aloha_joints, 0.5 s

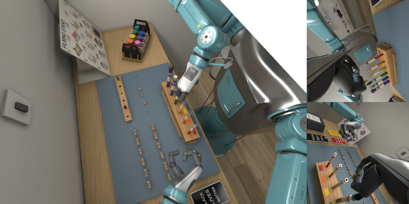R joints 124 20 -85 123 77 -71 68, 409 48 214, 2 4 -100, 74 67 4, 1, tips 18 35 106, 21 56 108, 6 45 63. L joints 91 61 -74 80 -21 106 11, 453 242 203, 7 -95 -31, 100 7 0, 12, tips 17 -28 107, 18 -66 107, 6 -43 74. Torso joints 193. Base. Camera 560 313 717, -5 -45 -89, -99 11 0
[1.589, 1.061, -1.286, 1.403, -0.359, 1.858, 0.195, 0.12, 0.017, -0.028, 0.107, 0.018, -0.066, 0.107, 0.006, -0.043, 0.074, 2.173, 0.351, -1.489, 2.143, 1.350, -1.242, 1.189, 0.01, 0.018, 0.035, 0.106, 0.021, 0.056, 0.108, 0.006, 0.045, 0.063, 0.193, 0.000, 0.000, 0.000]

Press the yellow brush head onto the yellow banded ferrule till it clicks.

[1.589, 1.061, -1.286, 1.403, -0.359, 1.858, 0.194, 0.12, 0.017, -0.028, 0.106, 0.018, -0.066, 0.107, 0.006, -0.043, 0.075, 2.156, 0.334, -1.504, 2.174, 1.313, -1.244, 1.241, 0.00, 0.020, 0.045, 0.101, 0.021, 0.047, 0.102, 0.006, 0.045, 0.063, 0.193, 0.000, 0.000, 0.000]
